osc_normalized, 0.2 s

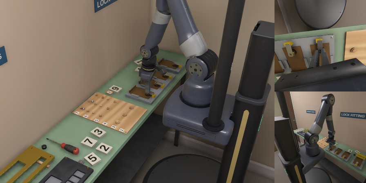R 331 -47 42, 0 0 -100, -15 99 0, 9. Base. Camera -260 1253 1008, 37 -74 -57, -89 -46 2

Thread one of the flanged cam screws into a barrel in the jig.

[0.000, 0.000, 0.000, 0.000, 0.000, 0.000, 0.62, 0.000, 0.000, 0.000]
